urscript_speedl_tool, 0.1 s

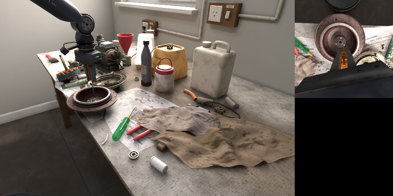R -239 329 748, 0 100 0, -81 0 59, 19. Base. Camera 461, 0 49 87, 100 0 0

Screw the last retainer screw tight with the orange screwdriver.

speedl(in_tool([0.024, -0.006, -0.018, 0.00, 0.00, -1.94]), a=5)
rq_move(255)
set_base([0.000, 0.000, 0.00])
